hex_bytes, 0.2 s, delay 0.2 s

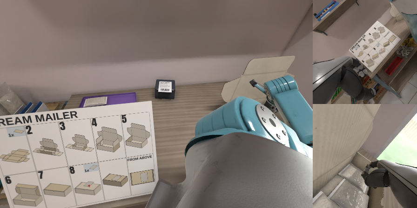R 507 423 436, 0 98 18, 98 -4 21, 0, tips 32 77 95, 28 110 121, 5 40 65. L -361 261 -167, 1 99 14, 0 14 -99, 49, tips 15 -15 124, 21 -79 125, 4 -79 126. Base. Head -62 40. Camera 496, 0 64 77, 100 0 0

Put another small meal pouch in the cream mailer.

8008008008008008000007A166C7EC7EF7FB8067F49EF8978008008008008008007C8800800800800800800800800800800800800800800
